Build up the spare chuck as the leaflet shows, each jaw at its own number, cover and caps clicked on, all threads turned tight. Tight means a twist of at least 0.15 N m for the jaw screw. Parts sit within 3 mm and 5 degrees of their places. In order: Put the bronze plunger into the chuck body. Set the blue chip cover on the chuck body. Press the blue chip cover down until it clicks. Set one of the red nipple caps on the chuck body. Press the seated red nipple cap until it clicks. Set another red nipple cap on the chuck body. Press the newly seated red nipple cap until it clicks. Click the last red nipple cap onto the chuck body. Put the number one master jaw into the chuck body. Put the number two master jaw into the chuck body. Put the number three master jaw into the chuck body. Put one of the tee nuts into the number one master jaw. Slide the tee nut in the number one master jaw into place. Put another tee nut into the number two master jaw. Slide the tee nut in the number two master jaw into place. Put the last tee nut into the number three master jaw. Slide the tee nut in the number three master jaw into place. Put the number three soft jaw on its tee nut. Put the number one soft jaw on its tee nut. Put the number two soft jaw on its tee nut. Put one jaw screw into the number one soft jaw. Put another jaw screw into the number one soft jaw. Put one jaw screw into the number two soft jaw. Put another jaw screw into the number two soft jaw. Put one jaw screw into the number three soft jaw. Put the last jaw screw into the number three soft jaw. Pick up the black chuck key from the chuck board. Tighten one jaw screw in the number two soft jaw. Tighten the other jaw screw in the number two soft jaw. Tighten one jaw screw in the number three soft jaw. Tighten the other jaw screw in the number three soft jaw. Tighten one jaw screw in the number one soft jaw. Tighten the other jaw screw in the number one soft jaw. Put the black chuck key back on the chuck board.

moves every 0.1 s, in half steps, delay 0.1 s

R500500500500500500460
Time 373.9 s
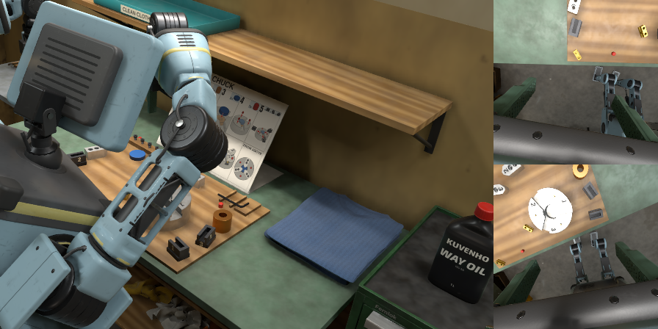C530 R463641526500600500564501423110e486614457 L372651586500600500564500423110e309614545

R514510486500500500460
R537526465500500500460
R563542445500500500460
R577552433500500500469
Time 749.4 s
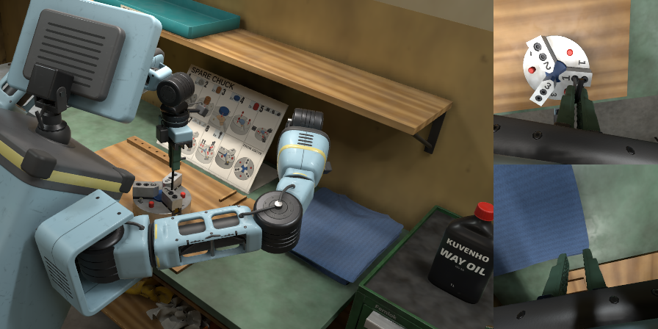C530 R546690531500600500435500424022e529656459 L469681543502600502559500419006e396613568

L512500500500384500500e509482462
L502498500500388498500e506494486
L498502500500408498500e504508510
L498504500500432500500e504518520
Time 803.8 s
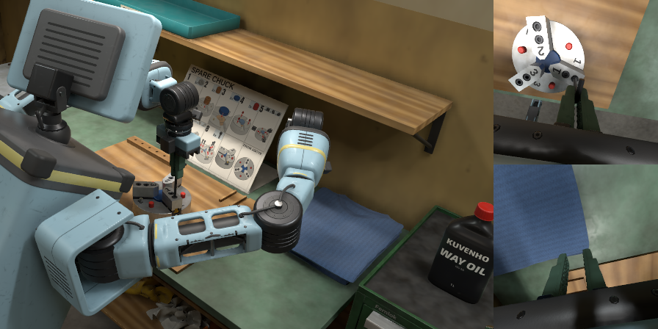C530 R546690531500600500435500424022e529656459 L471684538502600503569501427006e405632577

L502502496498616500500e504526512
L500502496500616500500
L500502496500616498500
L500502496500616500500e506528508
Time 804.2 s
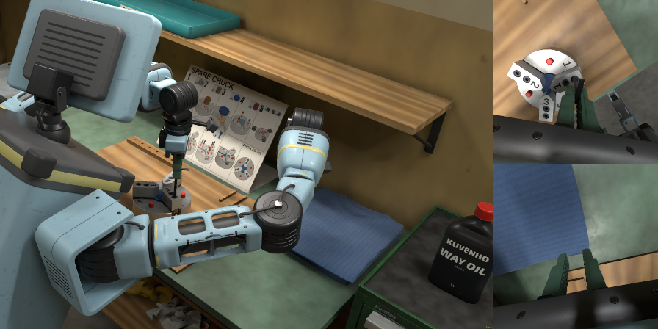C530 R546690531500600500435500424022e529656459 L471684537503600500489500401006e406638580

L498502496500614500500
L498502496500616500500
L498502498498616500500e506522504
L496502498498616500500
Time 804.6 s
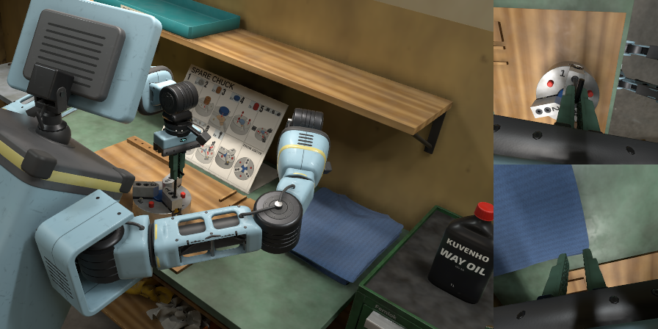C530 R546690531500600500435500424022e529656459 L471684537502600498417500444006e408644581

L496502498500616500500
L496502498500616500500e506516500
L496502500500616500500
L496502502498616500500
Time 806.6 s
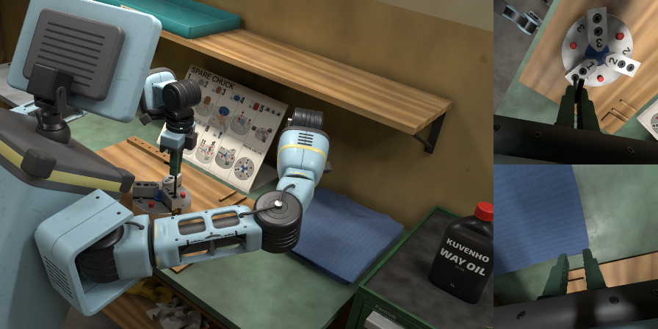C530 R546690531500600500435500424022e529656459 L470682538497600501522500597006e412650580

L500500496500384500500e492482502
L500498496500380500500
L500498496500382500500
L502500496500382500500e492486502
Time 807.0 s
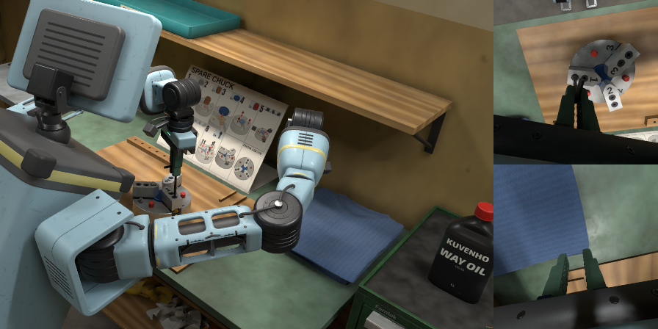C530 R546690531500600500435500424022e529656459 L470682537497600498441500580006e410648581

L504500498500382500500
L504500498500382500500e488474500
L502500500500380500500
L502500500500380502500
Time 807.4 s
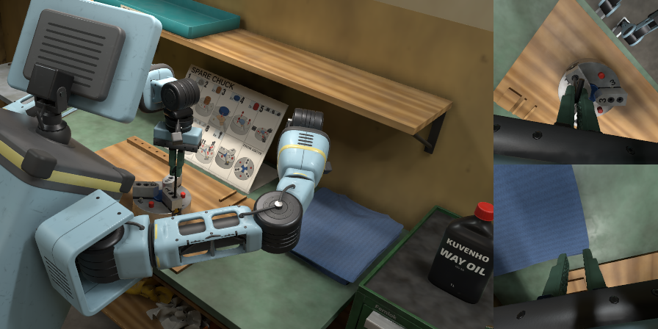C530 R547690531500600500435500424022e529656459 L471682537500600497400500504006e408644581

L504500500500382502500e492478496
L504500500500382500500
L502500502500380500500e490470494
L502500504500380500500
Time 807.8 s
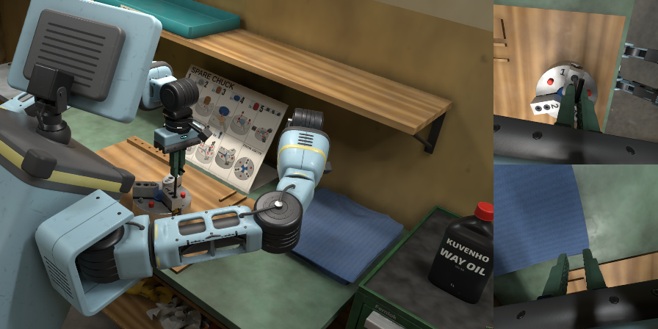C530 R547690531500600500435500424022e529656459 L471682537502600498434500425006e407639580

L502500504500380500500e492468488
L502500502500382500500
L500500502500382500500e492466484
L498500504500380500500
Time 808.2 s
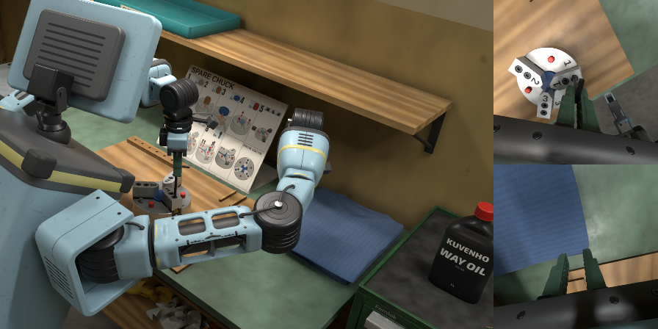C530 R547690531500600500435500424022e529656459 L472682538503600501517500402006e405632578

L498500504500380500500
L498500502500380500500e494468480
L498500502500382500500
L496500502500384500500
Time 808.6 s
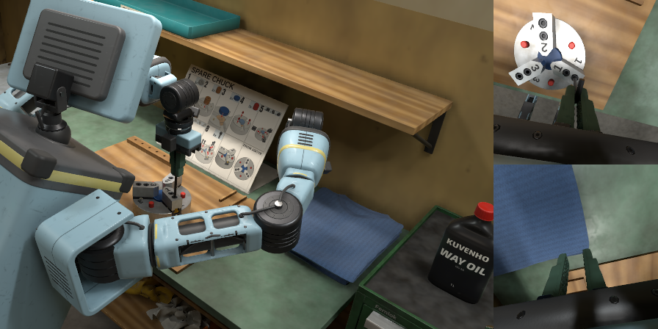C530 R547690532500600500435500424022e529656459 L471683538501600503588500453006e403625574

L496502502500406500500e500494494
L498504500500432500500e506518510
L500506500500462500500e508526516
L500506502500488500500
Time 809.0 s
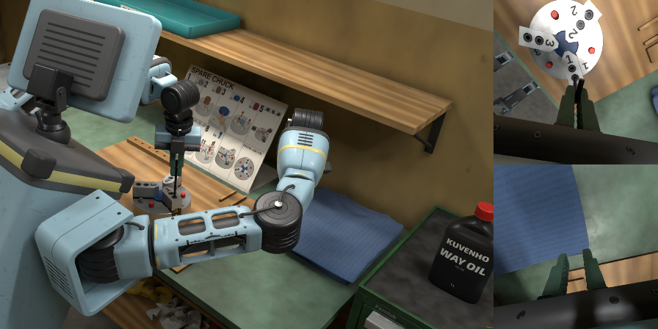C530 R546690531500600500435500424022e529656459 L470683538499600503599500513006e403624573

L500506500500506500500
L500504500500514500500
hold
L500500500500504500500
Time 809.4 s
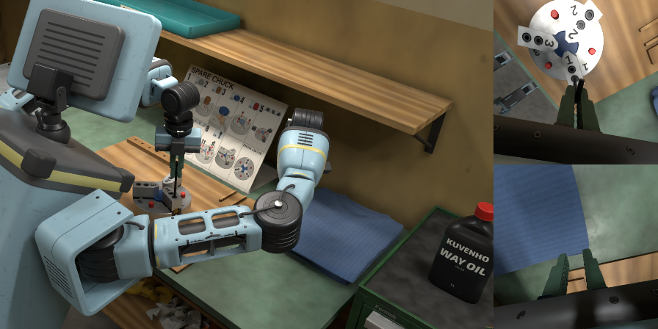C530 R546690531500600500435500424022e529656459 L471684538499600503600500510006e404626575

hold
hold
L502500500500548500500
L504500498500596500500
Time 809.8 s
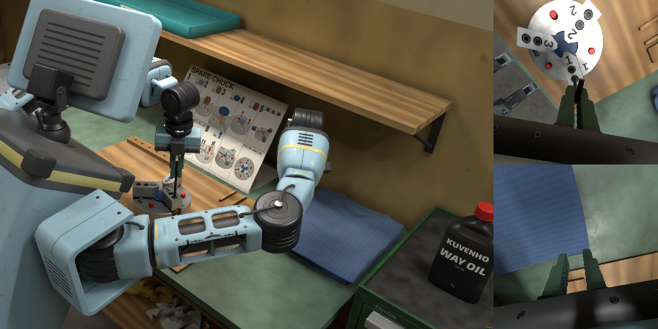C530 R546690531500600500435500424022e529656459 L471684538500600503600500504006e404627575

L504500498500614500500
L504502498498616500500e504530516
L502502498498614500500
L502502496498616498500
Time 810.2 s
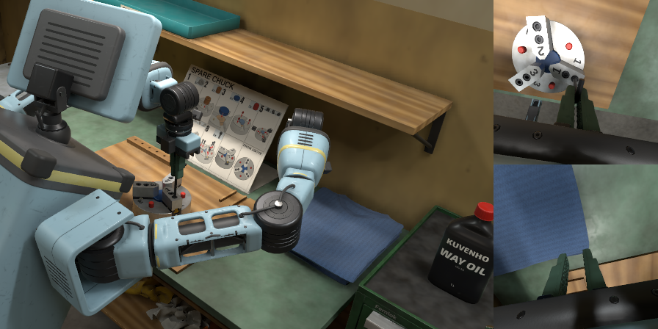C530 R546690531500600500435500424022e529656459 L471684538502600502569500428006e406633578

L502502496500616500500e506528510
L502502496500616500500
L500502496500616500500e504524508
L498502496498616500500
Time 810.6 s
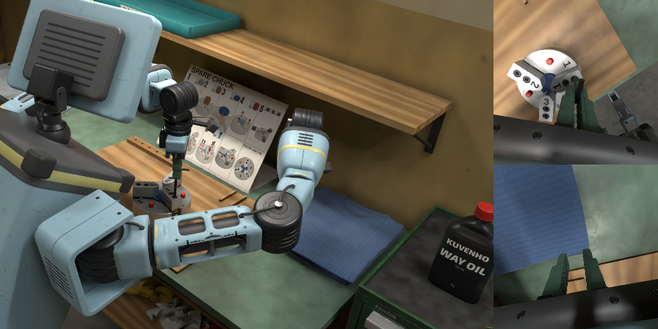C530 R546690531500600500435500424022e529656459 L471684537503600500489500401006e407640580

L498502496498616500500
L498502496500616500500e506522504
L498502498500616500500
L498502498498616500500
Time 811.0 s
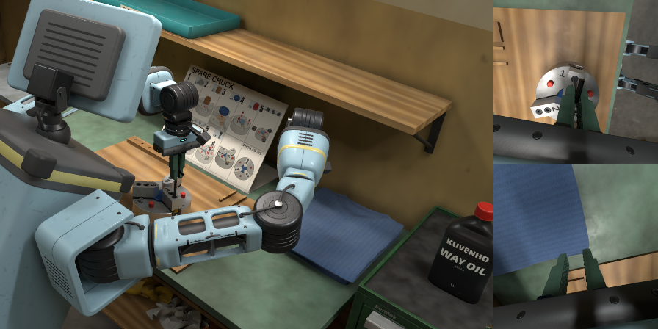C530 R546690531500600500435500424022e529656459 L471684537502600498417500445006e408645582

L496502500498614500500e506522502
L496504500500616500500
L496502500500616498500e508514498
L496502502500616500500
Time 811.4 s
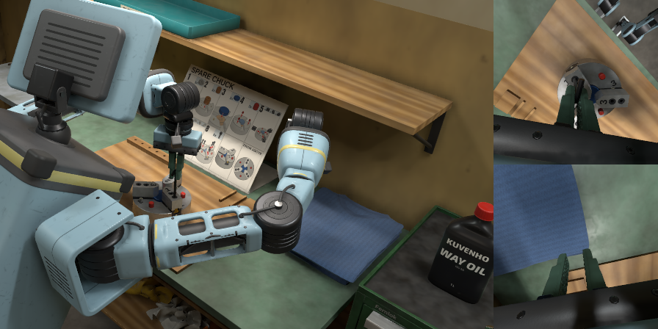C530 R546690531500600500435500424022e529656459 L470685537499600497404500528006e410649582

L498502502500616500500
L498502504500616500500e506514498
L500502504500616500500
L500502504500616500500e504508498
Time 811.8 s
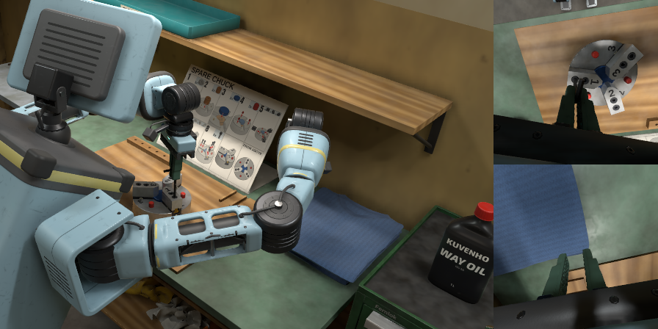C530 R546690531500600500435500424022e529656459 L470685537497600499460500591006e412653581

L500502504500616500500
L502502504500606500500
L502502502500568500500
hold
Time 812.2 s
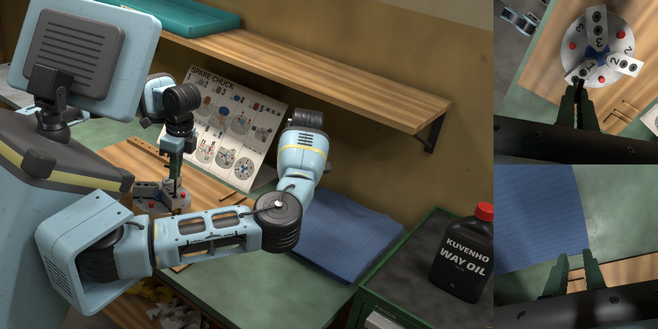C530 R546690531500600500435500424022e529656459 L470685538497600501537500593006e413655580

hold
hold
L500494502e496484500
L500488502500494500500e490472502
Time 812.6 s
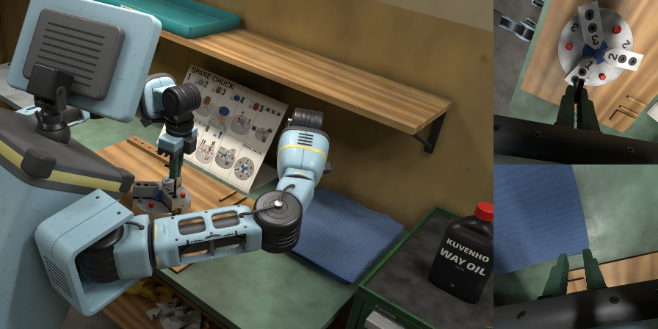C530 R546690531500600500435500424022e529656459 L470685538497600501541500591006e413655580

L500486500500482498500
L500490500500466498500
L498494498500432500500
L500498496500400502500
